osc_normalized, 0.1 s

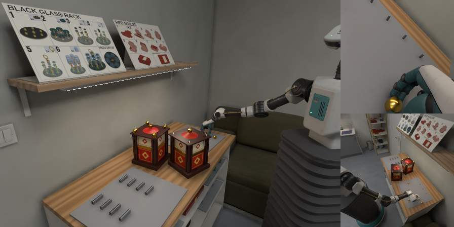R 394 -689 25, 0 0 -100, 92 -40 0, 24, tips 15 28 124, 24 66 125, 6 66 125, -10 40 66, -21 39 59. Base. Camera 790 782 724, -5 -94 -33, -100 6 0

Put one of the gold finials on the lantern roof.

[0.000, 0.000, 0.000, 0.000, 0.000, 0.000, 0.57, 0.003, 0.035, -0.010, -0.003, -0.011, -0.004, 0.000, -0.010, -0.005, 0.000, 0.000, -0.008, 0.000, 0.000, 0.000, 0.000, 0.000, 0.000]
